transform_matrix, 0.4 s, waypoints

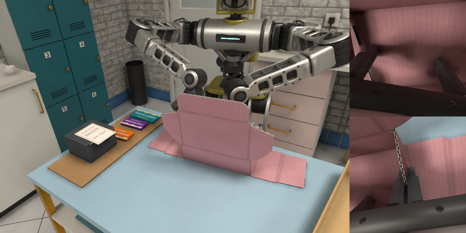R 498 -25 31, 31 0 -95, 0 -100 0, 2. L 478 113 15, 1 0 -100, -33 -94 0, 95. Base. Camera 1131 250 534, -77 -39 -50, -42 91 -6
right matrix: 0.952 -0.002 0.306 0.498 -0.003 -1.000 0.002 -0.025 0.306 -0.003 -0.952 0.031; gripper: 0.002
left matrix: 0.944 -0.331 0.010 0.478 -0.331 -0.944 -0.003 0.113 0.010 0.000 -1.000 0.015; gripper: 0.095
base: 0.000 0.000 0.000

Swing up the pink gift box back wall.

right matrix: 0.962 0.016 0.274 0.504 0.014 -1.000 0.009 -0.023 0.274 -0.004 -0.962 0.014; gripper: 0.000
left matrix: 0.941 -0.339 -0.001 0.477 -0.339 -0.941 0.001 0.115 -0.001 -0.001 -1.000 0.021; gripper: 0.089
